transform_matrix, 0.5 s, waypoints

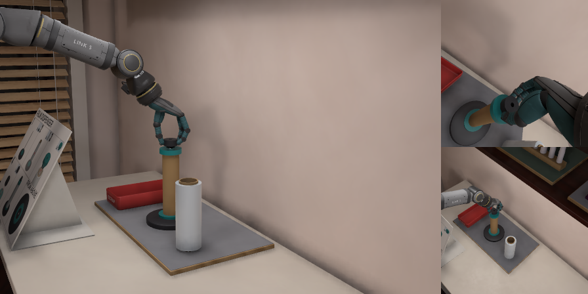R 654 -18 986, -1 -1 -100, 98 -21 -1, 28, tips 13 19 104, 18 60 105, 3 59 104. Base. Camera 148 -1105 1241, 50 84 -22, 86 -51 1
matrix: 0.207 0.978 -0.012 0.654 0.978 -0.207 -0.007 -0.018 -0.009 -0.010 -1.000 0.986; gripper: 0.028; thumb: 0.013 0.019 0.104; index: 0.018 0.060 0.105; middle: 0.003 0.059 0.104
base: 0.000 0.000 0.000

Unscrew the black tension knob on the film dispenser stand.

matrix: -0.758 0.652 0.002 0.655 0.652 0.758 -0.003 -0.017 -0.003 -0.001 -1.000 0.988; gripper: 0.014; thumb: 0.014 0.038 0.099; index: 0.018 0.046 0.102; middle: 0.004 0.054 0.103
base: 0.000 0.000 0.001
